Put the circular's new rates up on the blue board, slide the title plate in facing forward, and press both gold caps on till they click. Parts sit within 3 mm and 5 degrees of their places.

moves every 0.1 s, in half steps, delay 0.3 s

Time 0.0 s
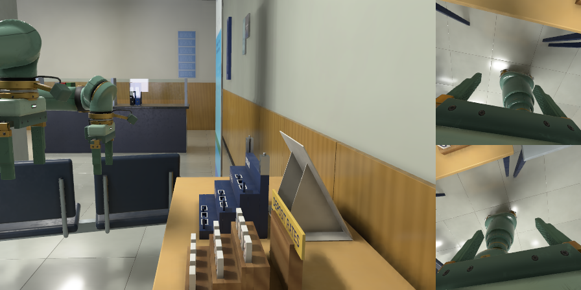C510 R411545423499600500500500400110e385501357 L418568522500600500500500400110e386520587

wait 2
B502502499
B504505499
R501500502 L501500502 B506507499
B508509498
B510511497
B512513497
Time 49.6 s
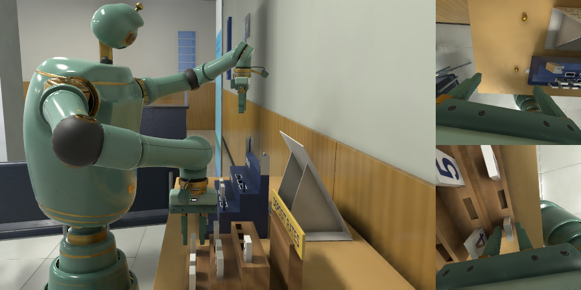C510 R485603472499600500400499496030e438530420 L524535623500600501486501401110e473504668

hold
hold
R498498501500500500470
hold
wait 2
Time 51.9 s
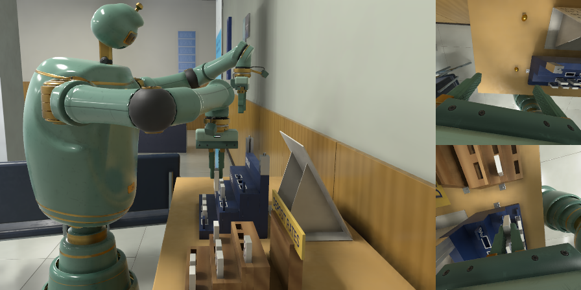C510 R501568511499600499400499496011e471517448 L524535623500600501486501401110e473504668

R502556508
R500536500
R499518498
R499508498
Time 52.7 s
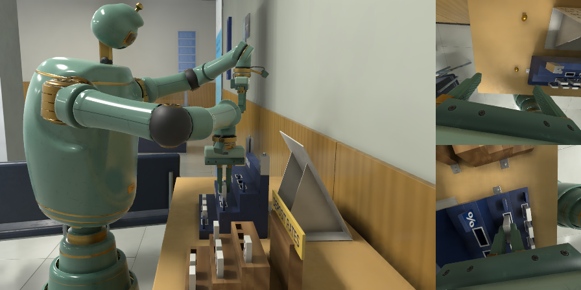C510 R504584520499600500400499496011e474527454 L524535623500600501486501401110e473504668

R498504501
R498508501
R498510501
R500510500
R499510498
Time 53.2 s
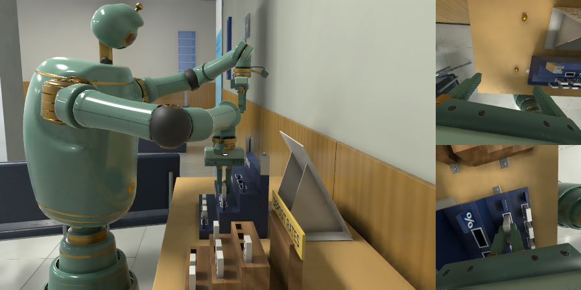C510 R504585520499600500400499496011e474527454 L524535623500600501486501401110e473504668

R497510499
R498510501
R500508500
R500504500
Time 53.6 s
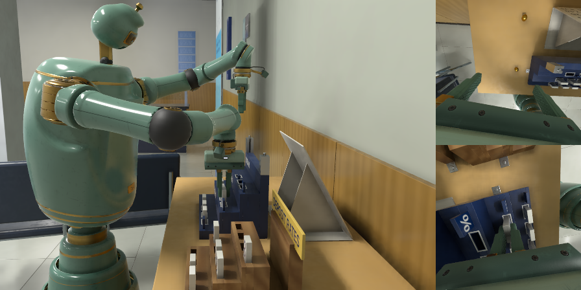C510 R504588520499600500400499496011e474529454 L524535623500600501486501401110e473504668

hold
hold
R500500500500500500519
hold
hold
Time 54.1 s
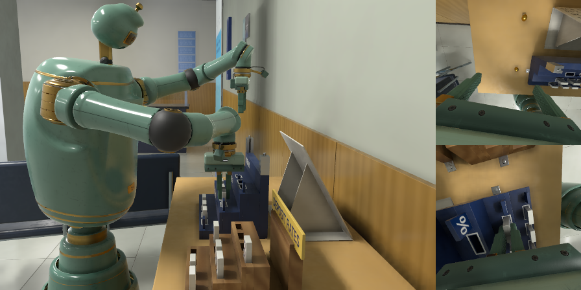C510 R504589520499600500400499496011e474529454 L524535623500600501486501401110e473504668

R497500499
R497494499
R498476501
R499456494
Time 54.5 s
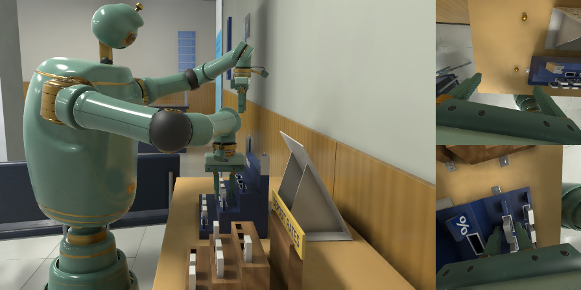C510 R504589520499600500400499496030e474529454 L524535623500600501486501401110e473504668

R498444467
R497446436
R495470412
R496494397
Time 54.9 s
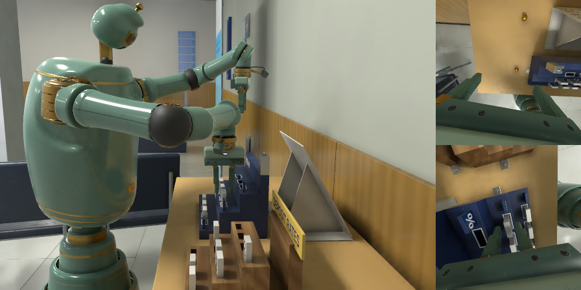C510 R504581517500600500400500496030e473524451 L525535623500600501486500401110e473504668

R496506393
R496506393
R494506394
R494506394
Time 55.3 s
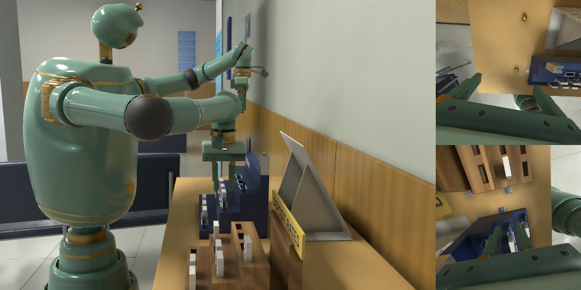C510 R503578496499600500400499496030e462521436 L524535623500600501486500401110e473504668

R496504393
R496504393
R497504394
R496506393
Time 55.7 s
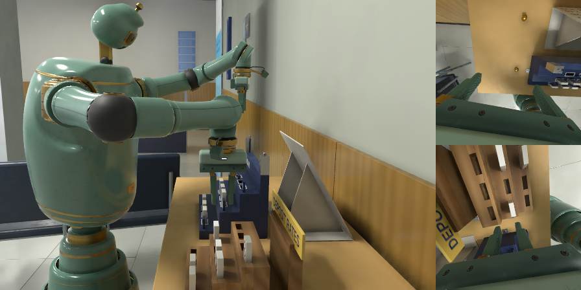C510 R502579472499600501400499496030e448519425 L524535623500600501486500401110e473504668

R496506393
R495508395
R496518400
R497532411
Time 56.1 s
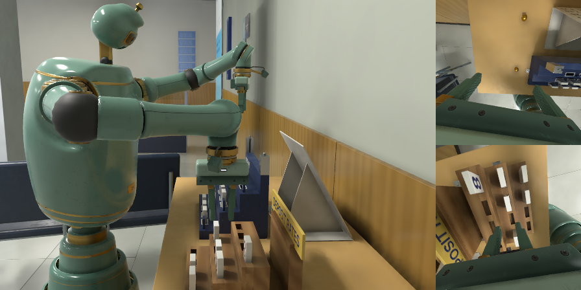C510 R501580449499600501400499496030e436519418 L524535623500600501486500401110e473504668

R499550444
R498560476
R500548496
R500530500
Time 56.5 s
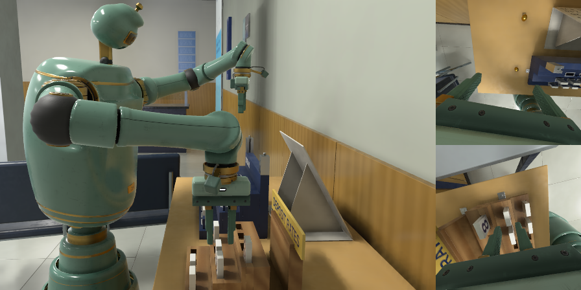C510 R500587431499600501400499496030e431520416 L524534623500600501486501401110e473504668

R499512503499500498500
hold
R498500501
hold
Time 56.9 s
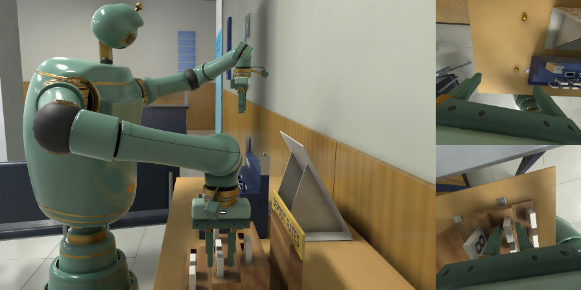C510 R500595430499600500400499496030e431523417 L524535623500600501486501401110e473504668

R500500500
hold
hold
R498498501500500500470
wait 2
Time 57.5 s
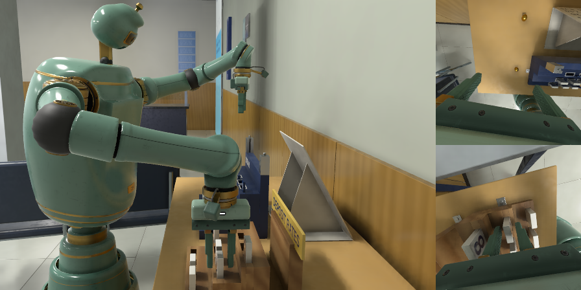C510 R500595430499600500400499496030e431523417 L524535623500600501486501401110e473504668

hold
hold
R500486500
R500466500
R500442509
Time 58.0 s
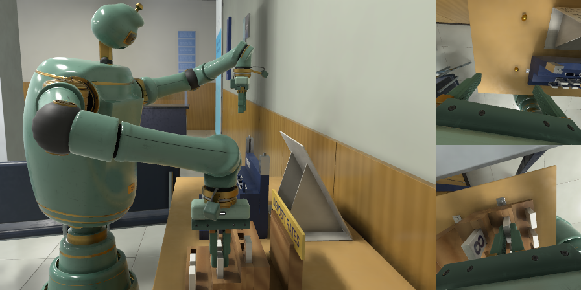C510 R500595430499600500400499496011e431523417 L524535623500600501486501401110e473504668

R502420524
R505422552
R509442579
R511464596
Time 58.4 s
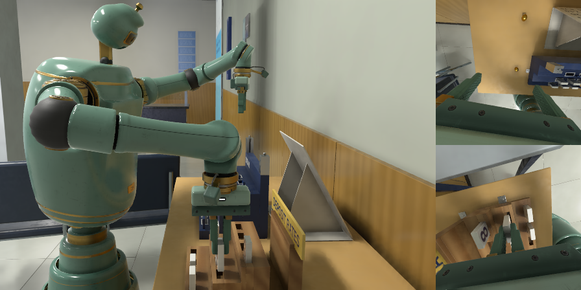C510 R500584433500600500400500496011e431519416 L524535623500600501486501401110e473504668

R512478601
R511484603
R511486603
R512486605
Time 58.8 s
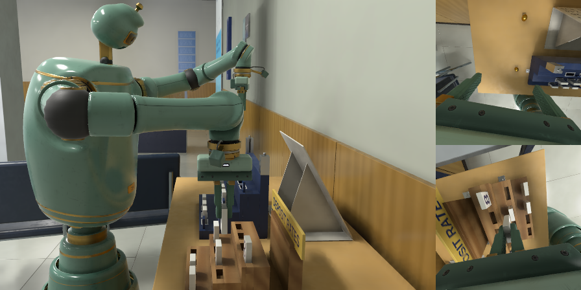C510 R503575452499600500400499496011e439517420 L524535623500600501486501401110e473504668

R511486603
R513484602
R513484602
R511484603
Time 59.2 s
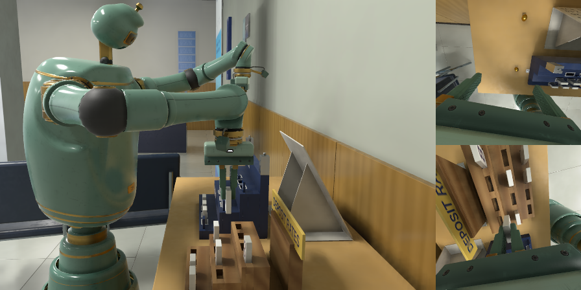C510 R506572474499600499400499496011e452517427 L524535623500600501486501401110e473504668

R512484605
R511484603
R511486603
R511486603
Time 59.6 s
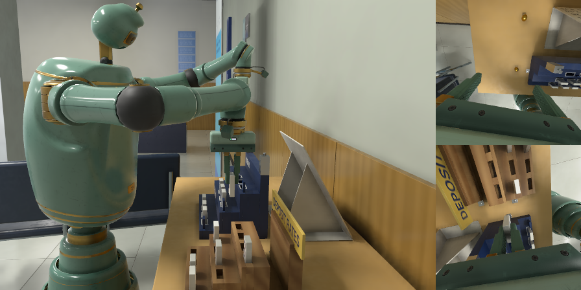C510 R509568497499600499400499496011e466515440 L524535623500600501486501401110e473504668

R513484602e543500583
R513484602
R511486603
R513488602
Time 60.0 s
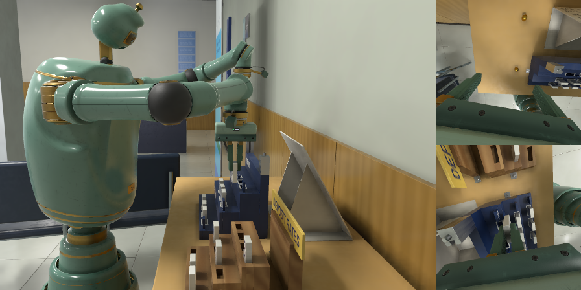C510 R513565519499600499400499496011e477514457 L524535623500600501486501401110e473504668

R513490602
R509508584
R507534558
R506542531
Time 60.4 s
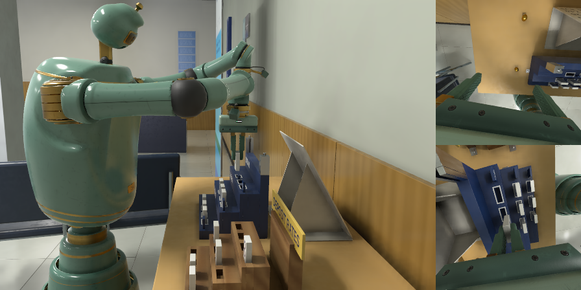C510 R516563542499600499400499496011e483512478 L524535623500600501486501401110e473504668

R503532510
R500518500
R499508498
hold
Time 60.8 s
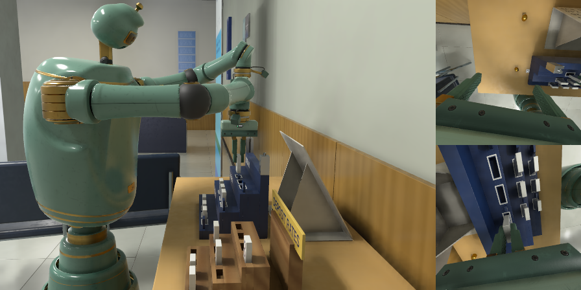C510 R517570550500600499400500496011e484516487 L525535623500600501486501401110e473504668

hold
hold
hold
R500504500
R500508500501500502500e500516500
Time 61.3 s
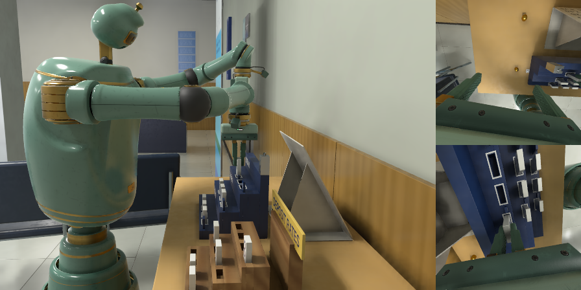C510 R517571550500600500400500496011e484517486 L524535623500600501486501401110e473504668

R500510500e500516500
R500510500
R498510501
R498510501
R499510498
